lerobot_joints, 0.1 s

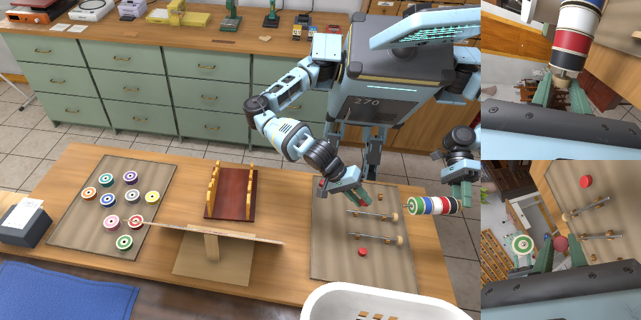R joints 103 44 -69 95 -77 55 62, 591 -100 171, 22 74 -63, -24 -59 -77, 25. L joints 123 46 -100 128 -160 79 9, 581 167 205, 92 -3 -39, -40 -9 -91, 30. Torso joints 385. Base. Camera 1210 -368 955, -67 -12 -73, -17 98 0
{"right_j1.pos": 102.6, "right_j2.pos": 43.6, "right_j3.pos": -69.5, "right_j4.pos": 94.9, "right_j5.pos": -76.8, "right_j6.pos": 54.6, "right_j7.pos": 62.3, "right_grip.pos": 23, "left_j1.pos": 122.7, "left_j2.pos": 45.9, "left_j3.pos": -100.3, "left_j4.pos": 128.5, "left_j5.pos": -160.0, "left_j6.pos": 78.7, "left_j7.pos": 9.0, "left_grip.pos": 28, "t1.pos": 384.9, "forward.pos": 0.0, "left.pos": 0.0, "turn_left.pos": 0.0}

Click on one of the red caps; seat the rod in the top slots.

{"right_j1.pos": 99.9, "right_j2.pos": 44.4, "right_j3.pos": -66.4, "right_j4.pos": 94.7, "right_j5.pos": -68.5, "right_j6.pos": 49.2, "right_j7.pos": 67.4, "right_grip.pos": 0, "left_j1.pos": 122.2, "left_j2.pos": 42.3, "left_j3.pos": -99.7, "left_j4.pos": 126.8, "left_j5.pos": -159.8, "left_j6.pos": 80.4, "left_j7.pos": 9.9, "left_grip.pos": 0, "t1.pos": 385.8, "forward.pos": -0.1, "left.pos": -0.2, "turn_left.pos": 0.0}
